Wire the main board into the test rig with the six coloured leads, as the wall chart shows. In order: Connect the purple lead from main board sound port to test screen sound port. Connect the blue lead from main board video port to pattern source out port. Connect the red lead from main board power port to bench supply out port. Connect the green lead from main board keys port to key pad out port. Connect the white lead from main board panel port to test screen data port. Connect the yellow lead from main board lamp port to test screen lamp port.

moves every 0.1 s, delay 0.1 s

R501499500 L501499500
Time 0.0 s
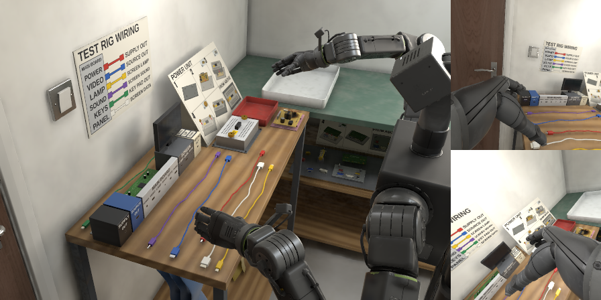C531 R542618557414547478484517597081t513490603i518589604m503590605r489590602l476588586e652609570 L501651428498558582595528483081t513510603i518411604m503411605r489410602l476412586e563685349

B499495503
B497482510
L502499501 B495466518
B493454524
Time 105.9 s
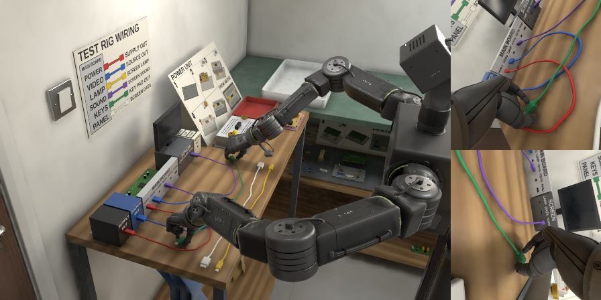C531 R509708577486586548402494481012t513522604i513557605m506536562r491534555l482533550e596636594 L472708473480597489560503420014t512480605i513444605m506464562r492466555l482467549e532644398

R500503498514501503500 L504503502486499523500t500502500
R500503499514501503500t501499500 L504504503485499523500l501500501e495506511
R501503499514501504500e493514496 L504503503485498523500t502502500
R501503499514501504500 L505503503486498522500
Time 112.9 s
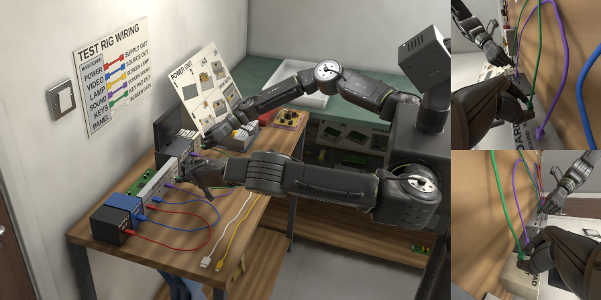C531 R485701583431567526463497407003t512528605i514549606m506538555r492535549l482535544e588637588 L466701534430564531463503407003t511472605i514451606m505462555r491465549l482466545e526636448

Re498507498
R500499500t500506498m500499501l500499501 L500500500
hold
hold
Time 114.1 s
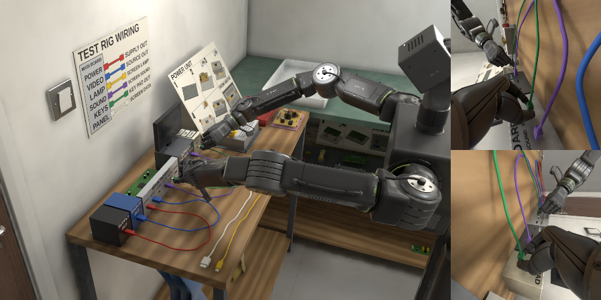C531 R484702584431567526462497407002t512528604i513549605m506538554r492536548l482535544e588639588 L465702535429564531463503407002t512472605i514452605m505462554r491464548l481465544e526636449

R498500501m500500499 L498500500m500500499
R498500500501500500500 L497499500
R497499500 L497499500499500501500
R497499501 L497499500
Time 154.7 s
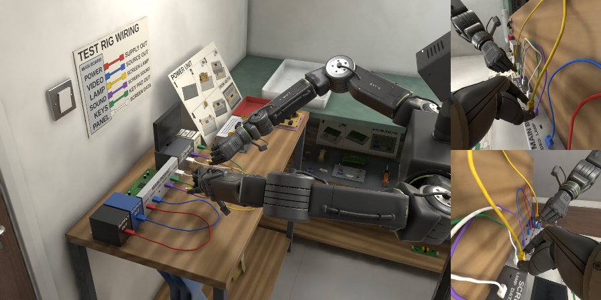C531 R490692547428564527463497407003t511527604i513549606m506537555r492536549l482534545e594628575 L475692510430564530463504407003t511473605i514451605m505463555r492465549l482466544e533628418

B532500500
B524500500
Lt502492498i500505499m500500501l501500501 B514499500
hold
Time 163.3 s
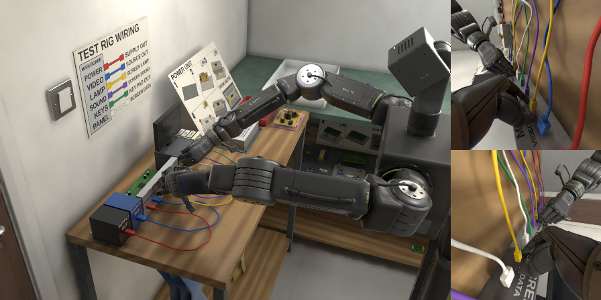C531 R468698555430565529462500408012t512522605i512557605m505536562r491534555l482533550e572631573 L454698518430566528463499407012t512478605i512443605m506464562r492466555l482467550e519630436

R525462502 L517462481
R535461504 L523461473
R543462505 L529462467
R548463506 L532464463
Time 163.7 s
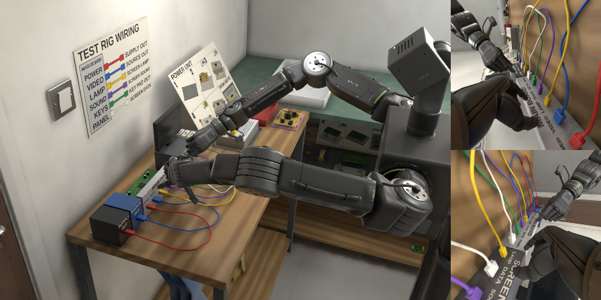C531 R474688555430565529462500408024t512514605i513565605m505536562r491534555l482533550e577623576 L458688514430566528463499407024t512486605i512435605m506464563r492466555l482467550e520622430

R547467505 L531468464
R542473505 L527472468
R533480504 L521479475
R523486503 L515485483
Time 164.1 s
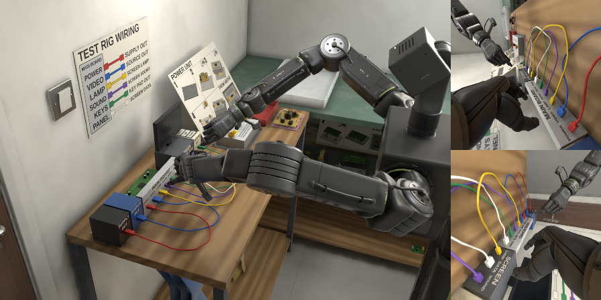C531 R490677557430565529462500408025t512513605i512566605m505536563r491534555l482533550e592611583 L468677502430565528463499407025t512487605i512435605m506464563r492466555l482467550e527610414

R515491502 L510492489
L506495494
hold
R503498500
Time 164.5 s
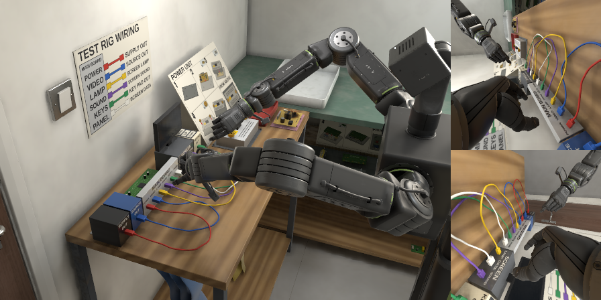C531 R494674558430565529462500408025t512513605i512566605m505536563r491534555l482533550e596608584 L471674498430566528463499407025t512487605i512435605m506464563r492466555l482467550e528607411

R502499500
hold
hold
hold
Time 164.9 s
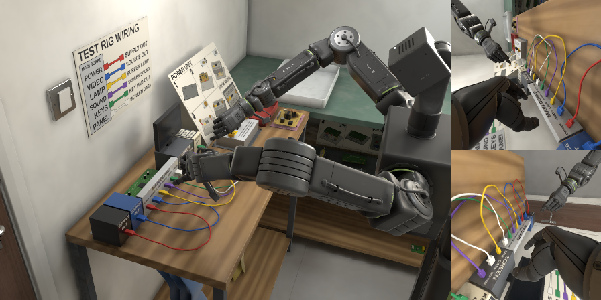C531 R494674558430565529462500408025t512513605i512566605m505536563r491534555l482533550e596608584 L471674498430566528463499407025t512487605i512435605m506464563r492466555l482467550e529607411

hold
hold
hold
hold
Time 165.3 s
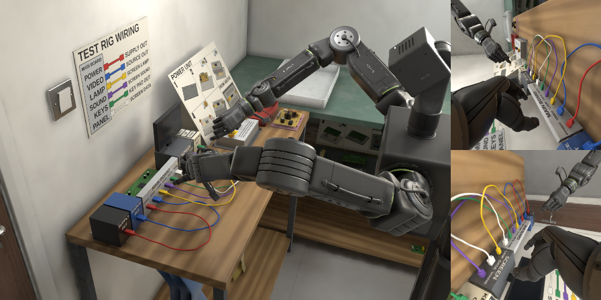C531 R494674558430565529462500408025t512513605i512566605m505536563r491534555l482533550e596608584 L471674498430566528463499407025t512487605i512435605m506464563r492466555l482467550e529607412

hold
hold
hold
hold
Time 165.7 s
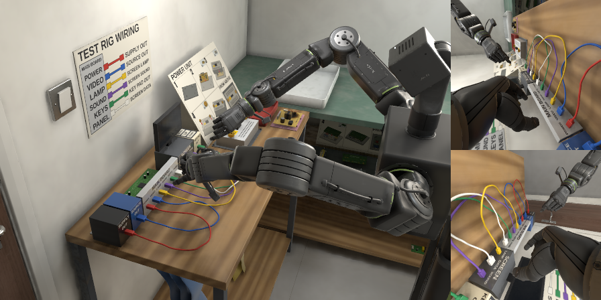C531 R494674558430565529462500408025t512513605i512566605m505536563r491534555l482533550e596608584 L471674498430566528463499407025t512487605i512435605m506464563r492466555l482467550e529607412

done
